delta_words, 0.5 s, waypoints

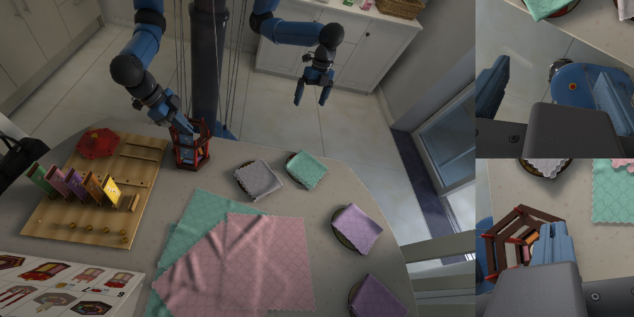R -76 539 479, 64 76 -8, -12 0 -99, 4. L 356 525 667, 4 97 -26, -99 0 -16, 94. Base. Camera 768, 13 81 58, 99 -15 0

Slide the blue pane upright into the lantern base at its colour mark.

R down 49 away 1 tipaway 0 close 3 L near 1 tipaway 0 B500500500
